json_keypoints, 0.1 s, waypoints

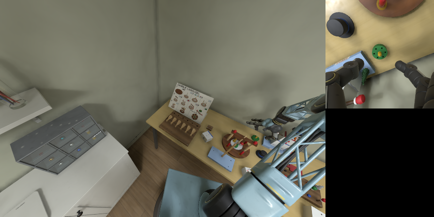R 696 -481 932, 9 -8 -99, 80 60 2, 69, tips 0 -47 176, 30 123 159, 0 45 178, -30 124 157. Base. Camera 18 224 1759, 66 17 -74, 25 -97 0
{"arm": {"points": [685.4, -471.2, 1051.1, 660.7, -507.4, 930.9, 731.7, -454.4, 933.1], "thumb": [0.0, -47.0, 175.5], "index": [30.3, 122.7, 158.9], "middle": [0.0, 45.0, 177.9], "ring": [-30.3, 124.3, 157.2]}, "base": [0.0, 0.0, 0.000]}

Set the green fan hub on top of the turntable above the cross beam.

{"arm": {"points": [696.6, -487.3, 1009.3, 672.3, -525.3, 889.4, 744.6, -472.4, 891.5], "thumb": [0.0, -46.8, 175.5], "index": [30.3, 124.3, 157.1], "middle": [0.0, 45.2, 177.9], "ring": [-30.3, 123.3, 157.8]}, "base": [0.3, 0.0, 0.001]}
